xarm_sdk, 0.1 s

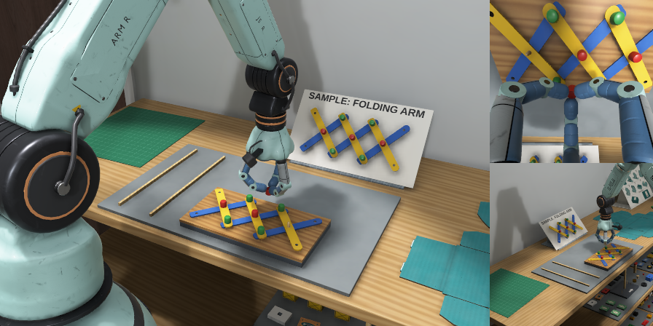R 443 -83 83, 0 1 -100, 48 88 0, 10, tips 0 -12 132, 11 6 132, -12 6 132. Base. Camera -335 -472 618, 76 44 -47, 49 -87 -1
arm.set_servo_cartesian([443.0, -83.3, 83.5, 179.8, -0.4, 151.5])
arm.set_gripper_position(59)
arm.move_thumb(0.0, -12.4, 132.5)
arm.move_index(11.5, 6.2, 132.1)
arm.move_middle(-11.8, 6.3, 131.8)
base.move(0.0, 0.0, 0.0)

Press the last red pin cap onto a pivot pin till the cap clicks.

arm.set_servo_cartesian([420.7, -122.4, 78.7, 180.2, -0.5, 151.5])
arm.set_gripper_position(38)
arm.move_thumb(0.0, -10.9, 131.0)
arm.move_index(9.4, 4.8, 130.4)
arm.move_middle(-9.8, 5.9, 130.8)
base.move(-0.1, -0.2, 0.0)
